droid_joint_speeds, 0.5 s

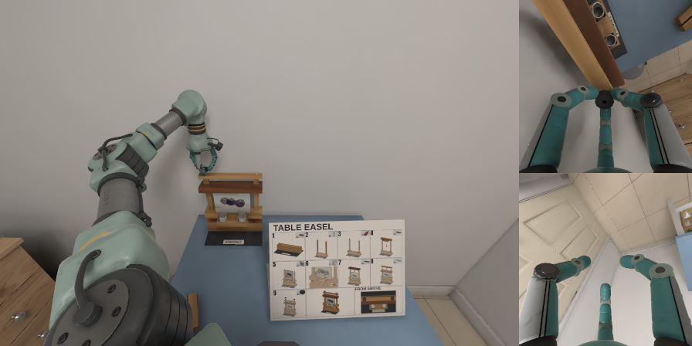R joints 122 69 -101 119 120 -117 12, 474 -408 397, 43 -23 -87, 31 95 -10, 51, tips 0 -33 146, 29 16 147, -29 17 146. L joints 103 84 -82 69 135 -138 85, 356 687 329, 2 3 -100, -65 -76 -4, 22, tips 0 18 146, 17 -10 146, -17 -10 146. Torso joints 375. Base. Head 48 31. Camera 85 68 694, 57 64 -51, 74 -67 0

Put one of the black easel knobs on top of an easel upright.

[0.00, 0.00, 0.00, 0.00, 0.00, 0.00, 0.00, 0.65, 0.000, 0.000, 0.000, 0.000, 0.000, 0.000, 0.000, 0.000, 0.000, -0.05, 0.02, -0.01, 0.02, -0.04, 0.09, -0.05, 0.95, 0.000, 0.000, 0.000, 0.000, 0.000, 0.000, 0.000, 0.000, 0.000, 0.000, 0.000, 0.000, 0.000, 0.00, 0.00]
